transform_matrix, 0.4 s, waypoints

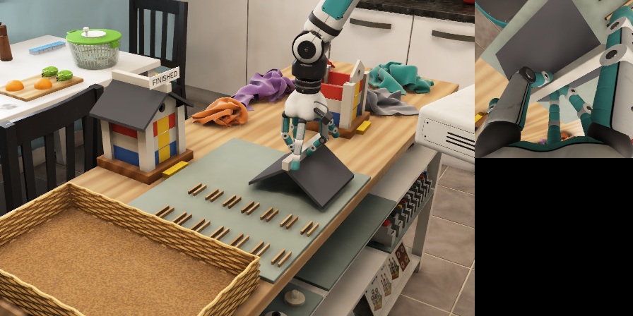R 447 209 110, 0 0 -100, 97 25 0, 12, tips 0 -16 146, 105 -34 136, 6 11 146, -7 11 146, -106 -34 135. Base. Camera -343 1144 696, 66 -60 -45, -67 -74 1
matrix: -0.251 0.968 -0.002 0.447 0.968 0.251 0.003 0.209 0.004 -0.001 -1.000 0.110; gripper: 0.012; thumb: 0.000 -0.016 0.146; index: 0.105 -0.034 0.136; middle: 0.006 0.011 0.146; ring: -0.007 0.011 0.146; little: -0.106 -0.034 0.135
base: 0.000 0.000 0.000

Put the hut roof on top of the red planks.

matrix: -0.020 1.000 -0.002 0.480 1.000 0.020 0.004 0.150 0.004 -0.002 -1.000 0.171; gripper: 0.000; thumb: 0.000 0.012 0.125; index: 0.100 -0.032 0.140; middle: -0.005 -0.010 0.129; ring: 0.005 -0.009 0.130; little: -0.098 -0.032 0.141
